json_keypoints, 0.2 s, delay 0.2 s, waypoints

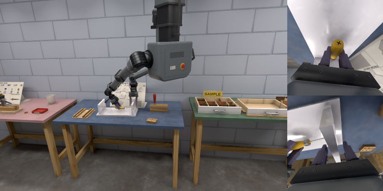R 474 75 105, -33 26 -91, -62 -78 1, 50. L 565 199 62, -23 -43 -87, 78 -62 10, 28. Base. Camera -987 847 748, 81 -50 -32, -54 -84 -4
{"right": {"points": [513.9, 44.3, 213.4, 495.8, 102.9, 104.4, 451.9, 47.8, 104.8]}, "left": {"points": [592.9, 251.1, 166.1, 584.1, 184.2, 64.0, 546.7, 214.0, 59.0]}, "base": [0.0, 0.0, 0.000]}

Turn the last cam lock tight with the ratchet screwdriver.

{"right": {"points": [512.5, 43.9, 213.9, 480.1, 83.2, 104.7, 467.5, 67.5, 104.7]}, "left": {"points": [593.4, 251.4, 166.5, 573.6, 193.1, 63.0, 558.1, 205.5, 60.9]}}
